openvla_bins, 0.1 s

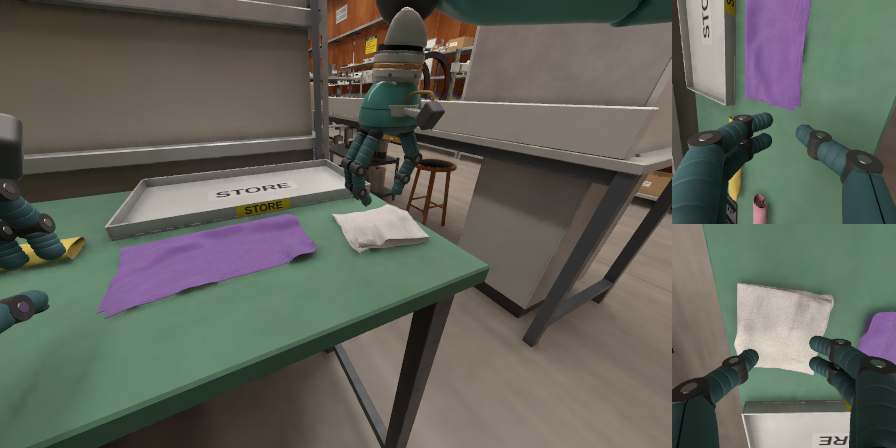R 70 -55 379, -3 85 52, -89 21 -40, 50, tips 0 -34 145, 12 33 147, -12 33 147. L -233 38 179, -21 42 88, 40 86 -31, 22, tips 0 20 145, 12 -19 146, -12 -19 146. Base. Head -26 29. Camera 206, 0 -88 -48

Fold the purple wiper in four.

129 129 131 124 136 132 102 128 128 128 128 128 128 128 128 128 128 128 128 128 128 128 46 128 128 128 128 128 128 128 128 128 128 128 128 128 128
